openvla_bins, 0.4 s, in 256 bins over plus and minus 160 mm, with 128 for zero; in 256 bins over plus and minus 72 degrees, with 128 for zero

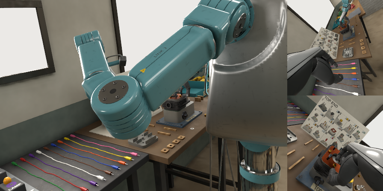R 185 8 1271, -1 98 19, -80 -12 58, 18, tips 17 24 107, 17 70 108, 6 43 73. L -104 22 816, 10 96 26, -5 27 -96, 15, tips 15 -26 124, 16 -67 126, 7 -43 74. Base. Camera 498, -10 -96 -26

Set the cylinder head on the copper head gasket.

127 115 124 128 128 128 49 128 128 128 128 128 128 128 128 128 128 128 128 128 128 128 39 128 128 128 128 128 128 128 128 128 128 128 128
